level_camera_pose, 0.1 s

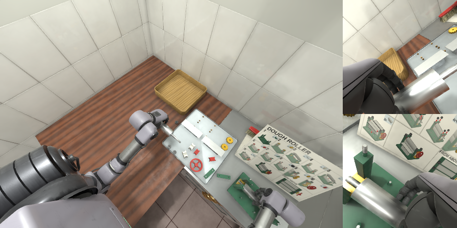R 475 878 -83, -32 92 -24, 69 40 60, 55, tips 15 12 124, 24 82 125, 5 82 125, -11 41 62, -27 38 57. L -54 722 302, 0 100 0, -68 0 -73, 37, tips 14 -16 124, 22 -67 126, 5 -68 126, -12 -43 55, -28 -40 51. Base. Head 43 63. Camera 939, 0 89 45, 100 0 0
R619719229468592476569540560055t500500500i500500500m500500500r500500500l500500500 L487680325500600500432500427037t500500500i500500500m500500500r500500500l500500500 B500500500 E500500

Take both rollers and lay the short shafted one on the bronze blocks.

R619719229468592476569540560052t500501500i500499500m500499500r500499503l500499503 L487680326500600500432500427022t507449478i498528489m500525489r500501500
